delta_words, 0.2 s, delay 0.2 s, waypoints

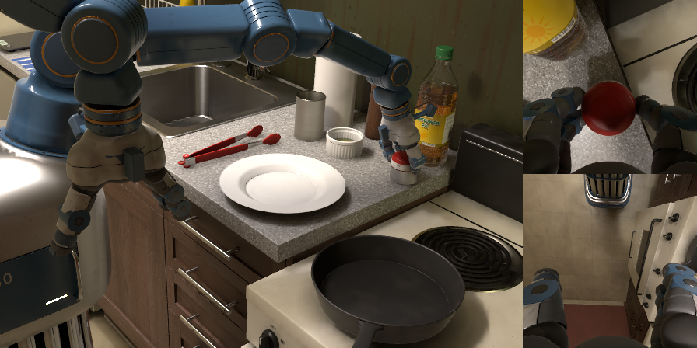R -149 397 646, 0 100 0, 77 0 63, 115, tips 0 -72 116, 15 70 117, -15 70 117. L 336 628 1308, 31 95 11, 34 0 -94, 52, tips 0 38 115, 16 -36 117, -16 -37 117. Camera 683, 1 46 89, 100 -3 0

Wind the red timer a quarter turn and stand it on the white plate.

R right 16 down 15 away 18 tipaway 11 cw 3 tipright 2 L left 13 up 42 near 17 tipaway 0 close 15t500476490i499521493m501521493
